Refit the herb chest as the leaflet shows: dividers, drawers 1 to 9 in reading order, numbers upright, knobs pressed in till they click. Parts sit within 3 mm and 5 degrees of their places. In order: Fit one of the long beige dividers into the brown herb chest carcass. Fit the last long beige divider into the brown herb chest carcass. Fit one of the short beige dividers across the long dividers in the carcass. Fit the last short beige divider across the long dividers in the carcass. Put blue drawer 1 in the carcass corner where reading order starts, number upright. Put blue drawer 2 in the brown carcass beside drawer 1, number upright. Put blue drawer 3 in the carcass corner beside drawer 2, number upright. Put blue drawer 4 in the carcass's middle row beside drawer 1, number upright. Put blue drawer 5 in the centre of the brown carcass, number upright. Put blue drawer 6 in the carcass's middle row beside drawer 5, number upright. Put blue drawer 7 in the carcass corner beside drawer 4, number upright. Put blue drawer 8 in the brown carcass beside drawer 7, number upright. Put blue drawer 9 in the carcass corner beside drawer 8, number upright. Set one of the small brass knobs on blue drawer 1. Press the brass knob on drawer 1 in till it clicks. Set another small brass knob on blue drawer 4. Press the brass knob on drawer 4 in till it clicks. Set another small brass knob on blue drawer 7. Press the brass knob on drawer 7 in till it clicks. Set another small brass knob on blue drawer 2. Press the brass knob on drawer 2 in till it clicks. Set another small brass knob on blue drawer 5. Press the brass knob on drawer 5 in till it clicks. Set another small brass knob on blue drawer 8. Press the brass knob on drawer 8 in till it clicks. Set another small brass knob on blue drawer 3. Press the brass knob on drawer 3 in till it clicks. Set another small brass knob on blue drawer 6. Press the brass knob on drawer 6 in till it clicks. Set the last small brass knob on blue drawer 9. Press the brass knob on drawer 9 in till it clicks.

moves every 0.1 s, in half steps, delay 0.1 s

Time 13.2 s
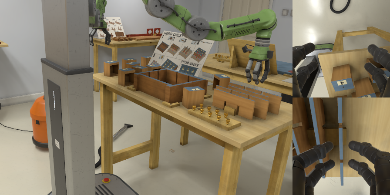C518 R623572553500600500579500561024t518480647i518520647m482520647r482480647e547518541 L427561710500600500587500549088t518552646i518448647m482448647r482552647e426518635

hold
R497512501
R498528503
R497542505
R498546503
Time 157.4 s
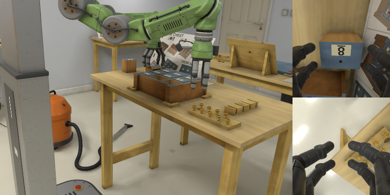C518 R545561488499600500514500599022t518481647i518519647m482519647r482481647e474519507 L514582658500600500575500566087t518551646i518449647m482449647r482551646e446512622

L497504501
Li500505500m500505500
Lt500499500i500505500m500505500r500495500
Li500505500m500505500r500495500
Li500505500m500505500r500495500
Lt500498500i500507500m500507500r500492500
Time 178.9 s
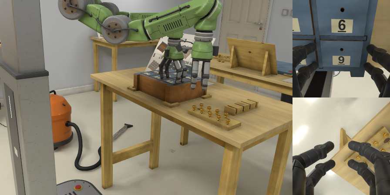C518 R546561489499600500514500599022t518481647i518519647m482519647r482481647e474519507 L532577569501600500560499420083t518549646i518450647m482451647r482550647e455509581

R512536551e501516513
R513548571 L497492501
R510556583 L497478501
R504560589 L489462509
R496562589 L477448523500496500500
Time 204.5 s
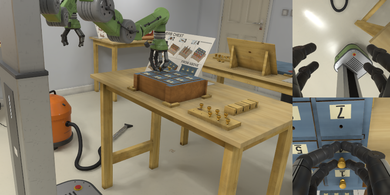C518 R517576611500600500439500580000t518493646i518506646m482514647r482487647e474524549 L390560692500600500598500478083t518549646i518450646m482451647r482550647e389516616

Rt500498499i500500499m500497498r500504498
R499500497t500492500i500507500m500501499r500498499
Rt500489501i500512501m500504500r500495500
Ri500512501m500504500r500494500
Rm500504500
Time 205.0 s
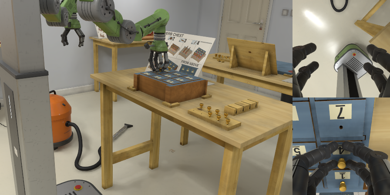C518 R517577611500600500439500580009t518486646i518511646m482516646r482485646e474525548 L390561691500600500598500478083t518549646i518450646m482451647r482550647e389516616

Rt500498500m500502500r500498500
hold
R499496497
R499488497
R499480497t500503500i500497500m500498500r500503500
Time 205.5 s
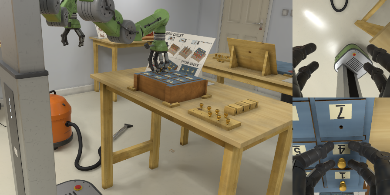C518 R517576611500600500439500580022t518481647i518519647m482519646r482481647e474525548 L390560692500600500598500478083t518549646i518450646m482451647r482550647e389516616

R499478497t500505500i500495500m500496500r500505500
R499480497t500505500m500496500r500505500
R498486499t500505500i500495500m500496500r500505500
Rt500505500i500495500m500496500r500505500
Rt500505500i500495500m500496500r500505500
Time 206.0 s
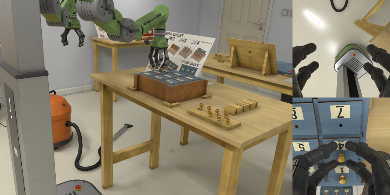C518 R517572611500600500439500580011t518487647i518514647m482515646r482486647e474523549 L390560691500600500598500478083t518549646i518450646m482451647r482550647e389516616

R501502498t500505500i500495500m500496500r500506500
R501506496t500505500i500495500m500496500r500506500
R501508496t500504500i500495500m500496500r500506500
R499512497t500503500i500495500m500495500
R499516497m500495500
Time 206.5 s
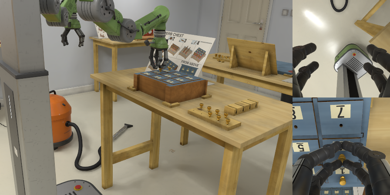C518 R518573611500600500440500580000t518494647i518508647m482509646r482494647e474524549 L390560691500600500598500478083t518549646i518450646m482451647r482550647e389516616

R497522498i500497498m500499499r500502499
R498526496t500505498i500493497m500494498r500507498
Ri500493497r500507498
hold
R499516497t500505498i500493497
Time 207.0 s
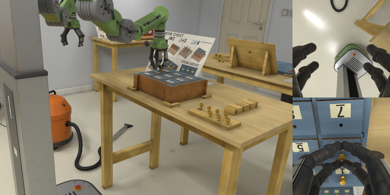C518 R518574611502600501440500580000t518495647i518507647m482508646r482493646e474524549 L389560691501600500598500478083t518549646i518450646m482451647r482550647e389516616

R499506497m500495498r500507498
R499496497t500500499i500498498m500499499r500503499
R498486499t500491499i500507499m500506500r500493500
R497480498t500486499i500513499m500511500r500487500
R498480496m500510501r500487501
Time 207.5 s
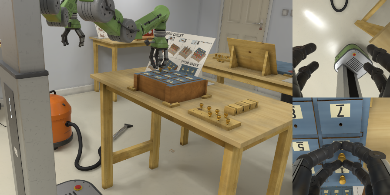C518 R518573612500600500440500580000t518492647i518508646m482509646r482494646e474524549 L390561692500600500598500478083t518549646i518450646m482451647r482550647e389517617

Rt500493500r500491500
hold
R499498497m500502500
hold
R501498496
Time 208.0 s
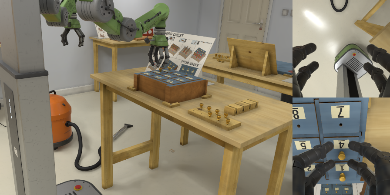C518 R517570612500600500439500580023t518480646i518520646m482519647r482481646e474523549 L390560691500600500598500478083t518549646i518450646m482451647r482550647e389516616

R504500486500502500500
R510500471500506500500
R522500445500512500500
R532502423500516500500
R537502407500520500500
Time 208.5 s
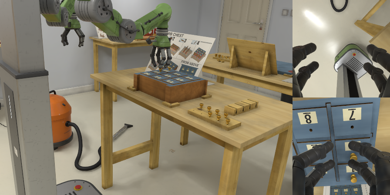C518 R521570604500600500444500583023t518480646i518520646m482520647r482480646e474524545 L390561692500600500598500478083t518549646i518450646m482451647r482550647e389516616

R540504399498522499500
R542504396498522499500
R542504396499522502500
R542504396499522502500
R542504396498522499500
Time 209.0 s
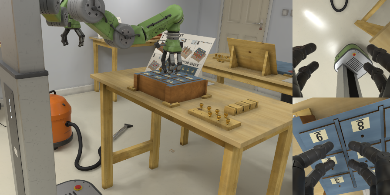C518 R532571577500600501462499592023t518480646i518520646m482520647r482480646e473527532 L390560691500600500598500478083t518549646i518450646m482451647r482550647e389516616

R542504396498524499500
R542502396498524499500
R542504396497522501500
R542504396497522501500
R542502396498522499500
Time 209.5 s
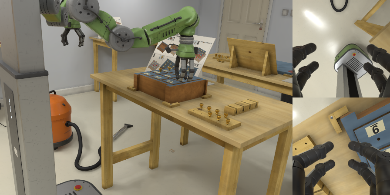C518 R543572550500600500482500598023t518480646i518520646m482520647r482480646e473528523 L390560691500600500598500478083t518549646i518450646m482451647r482550647e389516616

R541502398498522499500
R541504398498524499500
R541506398498524499500
R540514399498522499500
R537528407500520500500
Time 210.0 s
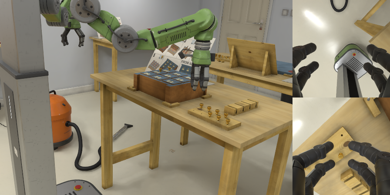C518 R555574523500600500504500600023t518480646i518520646m482520647r482480646e479528517 L390560691500600500598500478083t518549646i518450646m482451647r482550647e389516616

R529550431500514500500
R516566458498508499500
R505560482
R501538496499502497500
R497518501
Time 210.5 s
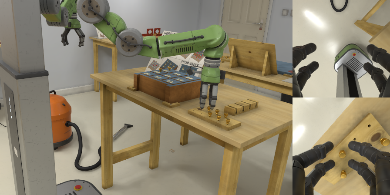C518 R560588509499600500513500599023t518480646i518520646m482520647r482480646e484530512 L390560691500600500598500478083t518549646i518450646m482451647r482550647e389516616

R497504501
hold
hold
hold
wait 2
R497500501
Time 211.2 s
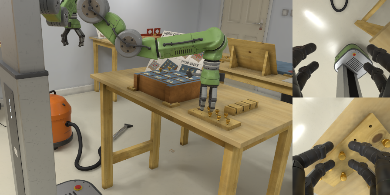C518 R560589510500600500513500599023t518480646i518520646m482520647r482480646e483531512 L390560691500600500598500478083t518549646i518450646m482451647r482550647e389516616

hold
hold
hold
R498506499
R498512499
R500518500
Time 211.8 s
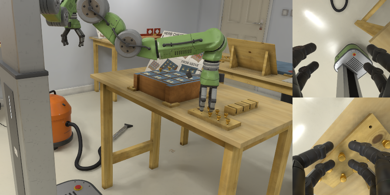C518 R560590510500600500513500599023t518480646i518520646m482520647r482480646e483531512 L390560691500600500598500478083t518549646i518450646m482451647r482550647e389516616

R500520500
R498518499498500499500
R498514499
hold
R497502501
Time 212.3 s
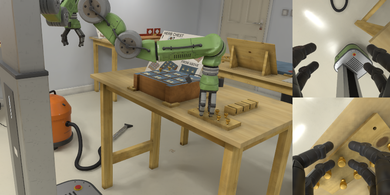C518 R560595510500600499513501599023t518480646i518520646m482520647r482480646e483532512 L390560691500600500598500478083t518549646i518450646m482451647r482550647e389516616

hold
Rt500504500i500496500m500495500r500504500
hold
Rt500504500m500495500r500504500
Rt500504500i500496500m500495500r500505500
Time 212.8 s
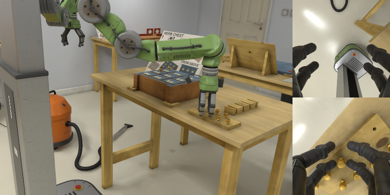C518 R560595510500600499513501599018t518483646i518517646m482517647r482483646e483532512 L390560691500600500598500478083t518549646i518450646m482451647r482550647e389516616

Rt500504500i500496500m500495500
Rt500504500m500497499r500502500
Rt500504500i500496500m500500499r500499499
Rt500504500i500496500r500500499
Rt500504501i500496501
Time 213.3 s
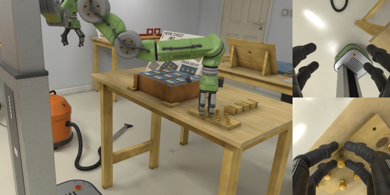C518 R560595510500600499513501599006t518490646i518512646m482514647r482484647e483532512 L390560691500600500598500478083t518549646i518450646m482451647r482550647e389516616

Rt500504500i500496500r500499500
Rt500505500i500495500
Rt500501499i500498499m500499500r500501500
Rt500504498i500494497m500493498r500507498
Ri500494497
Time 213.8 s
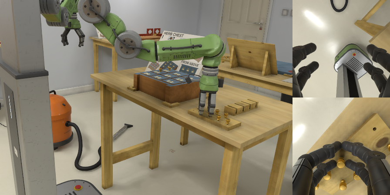C518 R560595510500600499513501599000t518494647i518508647m482514646r482484646e483532512 L390560691500600500598500478083t518549646i518450646m482451647r482550647e389516616

R498492499t500501500i500499500m500499500r500501500
R498482499t500503499i500496499m500496499r500504499
R498464499
R499444497i500495498
R493428510500498500500m500496498
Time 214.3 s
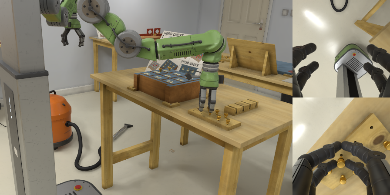C518 R560589510500600499513501599000t518494646i518507646m482513647r482485646e483532512 L390560691500600500598500478083t518549646i518450646m482451647r482550647e389516616

R485422531502494501500
R472434556502486501500
R460460582499480502500
R455480597499478502500
R453488601501478503500
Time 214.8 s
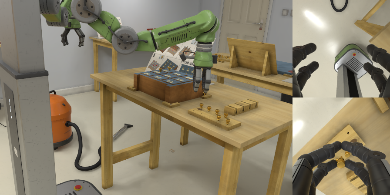C518 R555575521501600499504501600000t518494646i518507646m482513646r482485646e479529515 L390560691500600500598500478083t518549646i518450646m482451647r482550647e389516616

R453488601502476501500
R451488599502476501500
R448488597502476501500
R445488593502476501500
R444488592502476501500
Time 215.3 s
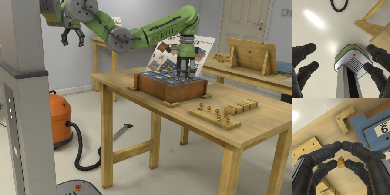C518 R542571548501600499483501599000t518494646i518507646m482513646r482485646e472529522 L390560691500600500598500478083t518549646i518450646m482451647r482550647e389516616

R441488593502478501500
R439488592502478501500
R437488588502476501500
R435488587502476501500
R434488586502478501500t500502498i500496498
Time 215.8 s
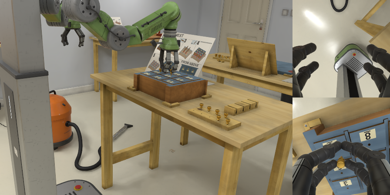C518 R525568575501600499460501592000t518494646i518507646m482513646r482485646e468529528 L390560691500600500598500478083t518549646i518450646m482451647r482550647e389516616

R432488584502478501500
R432488584502476501500t500502499
R438498576502478501500
R448518564502482501500
R464532543502488501500
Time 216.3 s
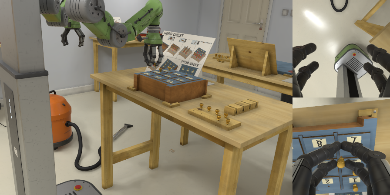C518 R508567597501600499443501582000t518494646i518507646m482513646r482485646e466527536 L390560692500600500598500478083t518549646i518450646m482451647r482550647e389516616

R485532519502494501500
R497522501
R501510496
hold
hold
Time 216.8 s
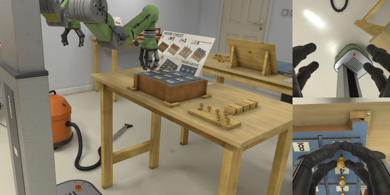C518 R504573602500600499439501579000t518494646i518507646m482513646r482485646e465530539 L390560691500600500598500478083t518549646i518450646m482451647r482550647e389516616

hold
hold
hold
R501498496
hold
Rt500502499i500497499
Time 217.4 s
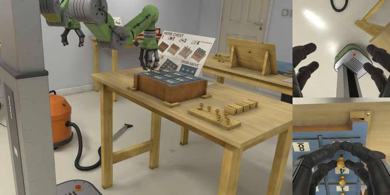C518 R504573602500600500439501579000t518494646i518507646m482513646r482485646e465530539 L390561692500600500598500478083t518549646i518450646m482451647r482550647e389516616

hold
hold
R498502499498500499500
R498502499498500496500
R498502499
R498502499
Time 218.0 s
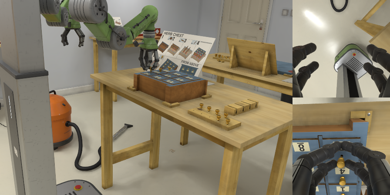C518 R504573602502600498439502580000t518494646i518507646m482513646r482485646e465530539 L390561692500600500598500478083t518549646i518450646m482451647r482550647e389516616

R499504497
R499506497
hold
hold
hold
R499504497
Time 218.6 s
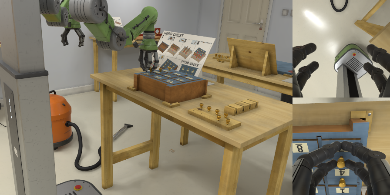C518 R504575602502600498439502579000t518494646i518507646m482513646r482485646e464531539 L390560691500600500598500478083t518549646i518450646m482451647r482550647e389516616

R499508497
R499508497
R499506497
R501504498t500499499i500500499m500498499r500502499
Rt500492500i500507500m500503500r500499500
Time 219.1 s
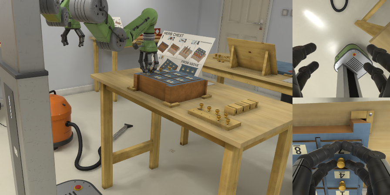C518 R504577602502600498439503579000t518494646i518507646m482513646r482485646e464531538 L390560692500600500598500478083t518549646i518450646m482451647r482550647e389516616

Rt500488500i500511500m500506500r500496500
Ri500511501m500506501
Rt500494501
R499498497m500502500
R499490497
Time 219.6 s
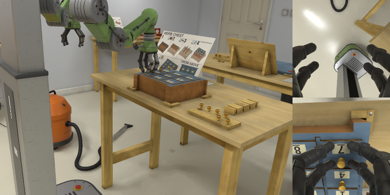C518 R504577602502600498439502579020t518481646i518518646m482519647r482481646e464531538 L390561692500600500598500478083t518549646i518450646m482451647r482550647e389516616

R499480497t500503500i500497500m500497500r500502500
R499478497502500501500t500506500i500495500m500496500r500505500
R501480496502500504500m500496500
R501486496502500504500t500506500i500495500m500495500r500505500
Rt500506500i500495500m500495500r500505500
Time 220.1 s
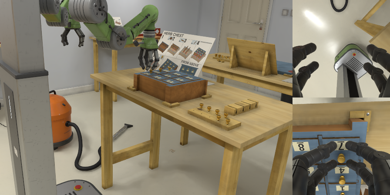C518 R504573602501600499439501580013t518486647i518515647m482516646r482485646e465530539 L390561691500600500598500478083t518549646i518450646m482451647r482550647e389516616

Rt500506500i500495500m500495500r500505500
R499502497t500506500i500495500m500495500r500505500
R499506497t500505500i500495500m500495500r500505500
R499508497i500495500m500495500r500505500
R499512497m500495500r500505500
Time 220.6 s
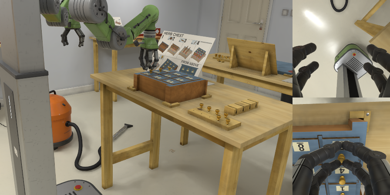C518 R504573602500600500439500580000t518494647i518509647m482509647r482491647e465530539 L390561692500600500598500478083t518549646i518450646m482451647r482550647e389516616

R499516497t500505498i500494497m500495498r500505498
R499522497i500493497m500494498r500506498
R499524497
R501524496m500494498
hold
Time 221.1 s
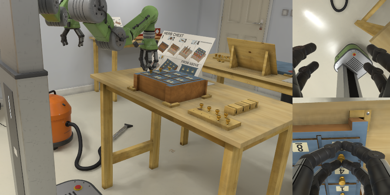C518 R504574602502600501440500580000t518495647i518507647m482508646r482492646e465531538 L389560691501600500598499478083t518549646i518450646m482451647r482550647e389516616

R502516497
R499506497
R499496497t500499498i500499498m500499499r500502499
R501486498t500491499i500507499m500506500r500494500
R501480498t500486500i500512500m500513501r500488500
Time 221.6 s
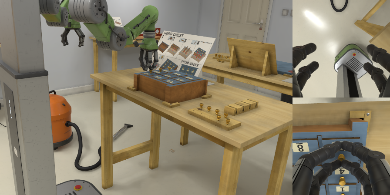C518 R504573602500600500439500580000t518494647i518507647m482507646r482493646e465531538 L390561692500600500598500478083t518549646i518450646m482451647r482550647e389517616

R498480496t500487501i500512501
Rt500493500m500508500
Ri500503500
hold
hold
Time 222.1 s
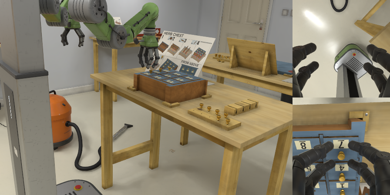C518 R504570602500600500439500580023t518480647i518519647m482519646r482481647e465529539 L390560691500600500598500478083t518549646i518450646m482451647r482550647e389516616

R508500488500502500500
R517500475500506500500
R533500454500510500500
R546500437500514500500
R556502422500518500500
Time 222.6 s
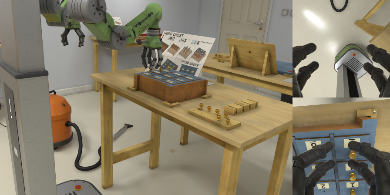C518 R510570595500600500444500583023t518480646i518519647m482520646r482481647e466530537 L390561692500600500598500478083t518549646i518450646m482451647r482550647e389516616

R564502415500520500500
R566504412500520500500
R565504413498520499500
R565502413498520499500
R563502412498520499500
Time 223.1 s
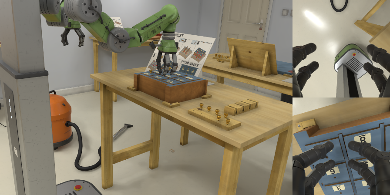C518 R525571576499600500458499591023t518480646i518519647m482520646r482481647e468531528 L390560691500600500598500478083t518549646i518450646m482451647r482550647e389516616

R560502410498520499500
R558502409498522499500
R556502408499522497500
R555504407498520499500
R551504404498520499500
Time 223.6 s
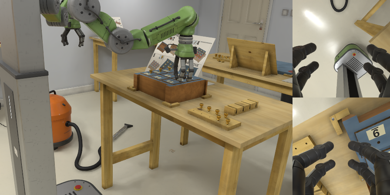C518 R542572549500600501478499598023t518480646i518519647m482520646r482481647e473530523 L390560691500600500598500478083t518549646i518450646m482451647r482550647e389516616

R551502404498520499500
R548502402498520499500
R546502401498520499500
R545502403498522499500
R545504403498520499500
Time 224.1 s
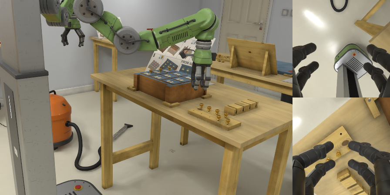C518 R556573524499600500497500600023t518480646i518519647m482520646r482481647e481529517 L390560691500600500598500478083t518549646i518450646m482451647r482550647e389516616

R543514406498520499500
R540530414498518499500
R529552438499514497500
R517566463499508497500
R506556484
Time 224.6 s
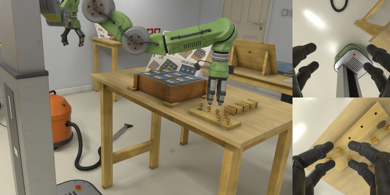C518 R566582503499600500513500599023t518480646i518519647m482520646r482481647e490528510 L390560691500600500598500478083t518549646i518450646m482451647r482550647e389516616

R501536496
R497516501
R497504501
hold
hold
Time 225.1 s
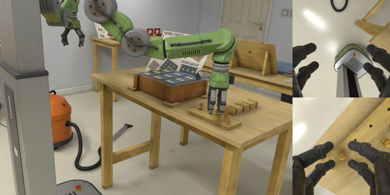C518 R567589501500600500513500599023t518480646i518519647m482520646r482481647e490530509 L390560691500600500598500478083t518549646i518450646m482451647r482550647e389516616

hold
hold
R497498501
R496498502
hold
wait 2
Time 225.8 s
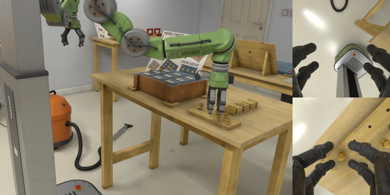C518 R566589502500600500513500599023t518480646i518519647m482520646r482481647e490530509 L390560691500600500598500478083t518549646i518450646m482451647r482550647e389516616

R498506499
R498514499502502501500
R498520499
R499520497
R498518499
R498514499
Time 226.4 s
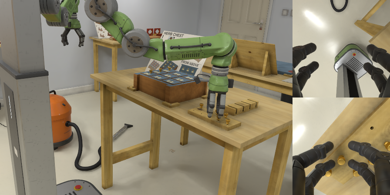C518 R566593502499600500514500599023t518480646i518519647m482520646r482481647e490530509 L390560691500600500598500478083t518549646i518450646m482451647r482550647e389516616

hold
R498502499
hold
Rt500505500i500495500m500496500r500505500
hold
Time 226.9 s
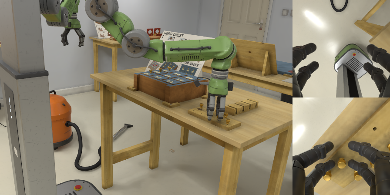C518 R567595502499600500514500599023t518480646i518519647m482520646r482481647e490531509 L390560691500600500598500478083t518549646i518450646m482451647r482550647e389516616

Ri500495500m500496500r500505500
Rt500505500i500494500m500496500r500505500
Ri500495500m500496500r500505500
Rt500504500i500495500m500500501r500501500
Rt500504501i500494500m500501500
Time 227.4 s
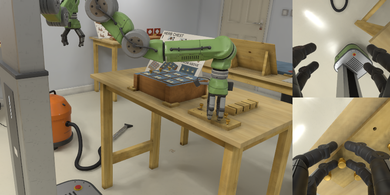C518 R567595502500600500514500599008t518488646i518512647m482515647r482486647e490531509 L390560691500600500598500478083t518549646i518450646m482451647r482550647e389516616

Rt500504500i500494499m500500499r500500499
Rt500505500
Rt500502499m500496499r500504499
R498492499t500505498i500493497m500490497r500509497
R498478499t500504497i500494497m500491497
